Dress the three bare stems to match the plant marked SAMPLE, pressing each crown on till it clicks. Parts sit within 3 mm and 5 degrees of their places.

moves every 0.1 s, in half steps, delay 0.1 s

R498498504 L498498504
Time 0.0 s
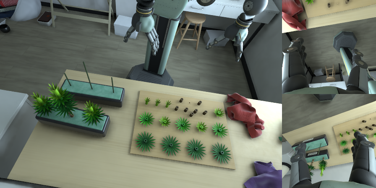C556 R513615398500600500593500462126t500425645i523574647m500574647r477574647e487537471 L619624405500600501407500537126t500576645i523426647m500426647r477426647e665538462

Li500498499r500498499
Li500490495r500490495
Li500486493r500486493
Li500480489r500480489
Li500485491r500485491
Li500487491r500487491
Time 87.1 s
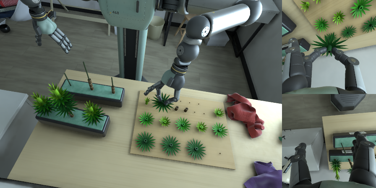C556 R406635410500600500599500485126t500425645i523574647m500574647r477574647e361556467 L535640344479593469580498440010t500515645i523413641m500487646r477421645e613572403

L386468562501504503500e435450463
L386472562500504500500e425436468
L389476561e413438469
L388480563500502500500e407450469
L389488561502504501500e403464467
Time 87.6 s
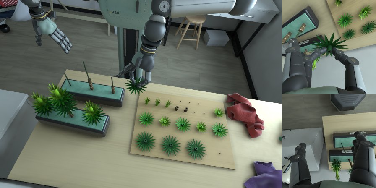C556 R406635410500600500599500485126t500425645i523574647m500574647r477574647e361556467 L504633361478593469579498438010t500515645i523413641m500487646r477421645e592556395

L395496557e402474471
L414506548e414486476
L433514539e430496481
L456514527e452500486
L478512517499500502500
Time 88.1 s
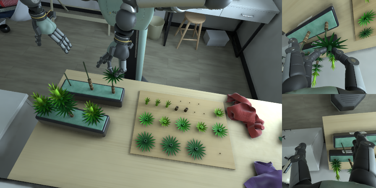C556 R406635410500600500599500485126t500425645i523574647m500574647r477574647e361556467 L482636373478593470578498437010t500515645i523413641m500487646r477421645e570552389

L492506508
hold
hold
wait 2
L504498502
L506500501
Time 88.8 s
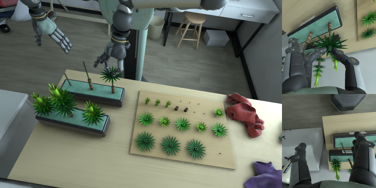C556 R406635410500600500599500485126t500425645i523574647m500574647r477574647e361556467 L481636373478593470578498437010t500515645i523413641m500487646r477421645e568552389

L506500501
hold
L504498502
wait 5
L501500503
L501504503499500502500
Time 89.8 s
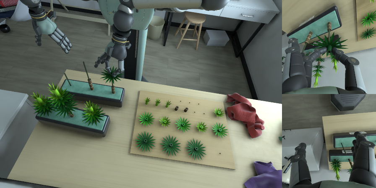C556 R406635410500600500599500485126t500425645i523574647m500574647r477574647e361556467 L482637373478593470578498437010t500515645i523413641m500487646r477421645e569552389

L501506503
L502508501
L502508501
L502508501
L503508503
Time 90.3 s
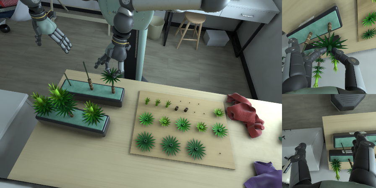C556 R406635410500600500599500485126t500425645i523574647m500574647r477574647e361556467 L481639373477593470578499437010t500515645i523413641m500487646r477421645e569554388

L503508503
L503506503
hold
hold
L502498501
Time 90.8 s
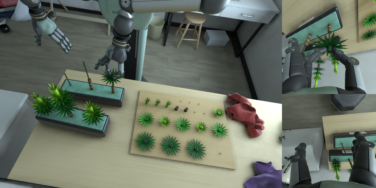C556 R406635410500600500599500485126t500425645i523574647m500574647r477574647e361556467 L481641373477592470578499437010t500515645i523413641m500487646r477421645e569555387

hold
L502502501
L504508502
L504520502
L501536503
L501546503
L502550501497500501500
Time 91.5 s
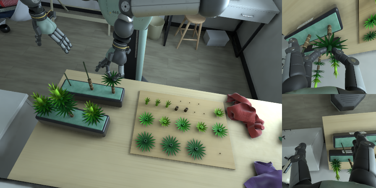C556 R406635410500600500599500485126t500425645i523574647m500574647r477574647e361556467 L481647373477593470578499437010t500515645i523413641m500487646r477421645e567559385

L502544501e491524490
L502538501e492518492
L502528501
L502516501
L502510501
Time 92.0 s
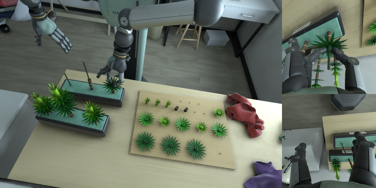C556 R406635410500600500599500485126t500425645i523574647m500574647r477574647e361556468 L481657373477592469578498437010t500515645i523413641m500487646r477421645e565564383

hold
hold
hold
Lt500495498i500499499m500507498r500501500
L502496501t500499500i500499500m500501500r500501500
Lt500501500m500499500r500499500
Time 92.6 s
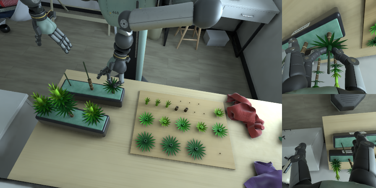C556 R406635410500600500599500485126t500425645i523574647m500574647r477574647e361556468 L481658373477592469578498437010t500515645i523413642m500487646r477421645e565564383

L504494502i500499499r500499500
L505486504t500501499m500500499
L509478508t500501500i500501501m500499500
L525474508t500505500i500502502m500496500
L545472506t500502500i500501501m500498500
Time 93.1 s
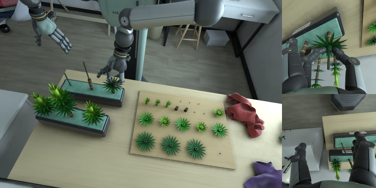C556 R406635410501600500599500485126t500425645i523574647m500574647r477574647e361556468 L483655374477592469578498437014t500517645i523413641m500485647r477420645e568562384

L574474499t500503500i500499500m500498499
L599480492503502499500t500501500i500497498r500497499
L619490481503504497500i500493495m500499500r500488493e624514545
L627500472504506495500i500492494r500487492e629522555
L629508468504508495500i500487490r500489493e619534562
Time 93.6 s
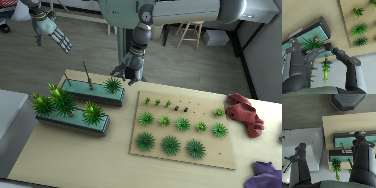C556 R406635410501600500599500485126t500425645i523574647m500574647r477574647e361556468 L507650370477593471576498435020t500520645i523412640m500482646r477414642e598564394

L626512465505508493500i500488491r500487490e604540562
L628516461505508493500t500501500e588540564
L626518460505510493500i500493494r500493494e572536561
L625522458505510493500r500496497
L623524457508510492500r500498498
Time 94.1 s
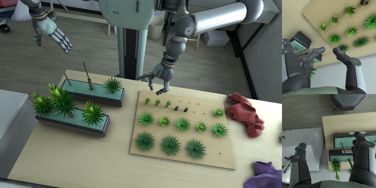C556 R406635410501600500599500485126t500425645i523574647m500574647r477574647e361556468 L541654360479595477570499429021t500520645i523399631m500482646r477399631e621575412

L623526457508510492500i500499499
L621526456505510493500
L621530456503510493500e513512516
L620532458506510492500
L617530457505510493500
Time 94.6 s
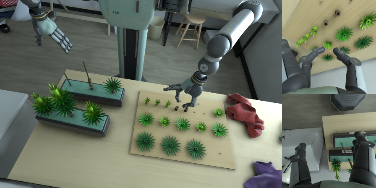C556 R406635410500600500599500485126t500425645i523574647m500574647r477574647e361556468 L574662347483597485563500422021t500521645i523398630m500482646r477398629e627581418

L617534455505510493500
L615536456503508493500
L615538456503508493500e475500463
L612540457503506493500e467498455
L607538459501506494500e463514449
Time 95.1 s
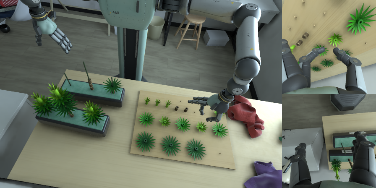C556 R407635410500600500599500485126t500425645i523574647m500574647r477574647e361556468 L606673335486599492556501417021t500521645i523398629m500482646r477398629e623582411

L590536467e467528455
L569532475e465530459
L546522483e470526468
L525512491e480518481
Le491510492
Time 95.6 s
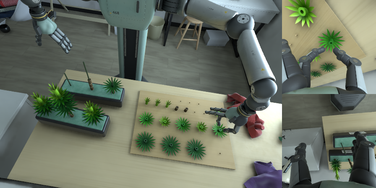C556 R407635410500600500599500485126t500425645i523574647m500574647r477574647e361556468 L625681327488599493555501416021t500521645i523398629m500482646r477398629e616588402

L501498503
hold
hold
hold
hold
L497498503
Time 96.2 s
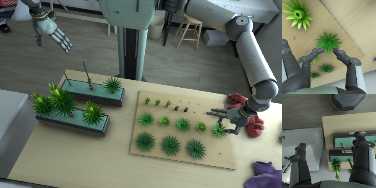C556 R406635410500600500599500485126t500425645i523574647m500574647r477574647e361555467 L626682326488599492555500416021t500521645i523398629m500482646r477398629e616589402

L495498502
hold
hold
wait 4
L498504504
L498514506
